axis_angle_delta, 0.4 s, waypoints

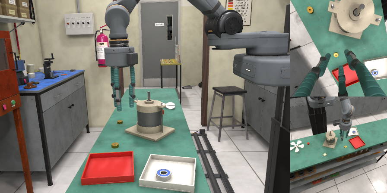R 584 105 1007, 0 0 -100, -94 -34 0, 50. Base. Camera 458 898 1232, 5 -97 -24, -100 -5 -3

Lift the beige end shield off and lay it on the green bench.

position: -6.8 -7.5 5.4; rotation: -0.03 0.04 -1.00 17.3
base: 0.0 0.0 0.0
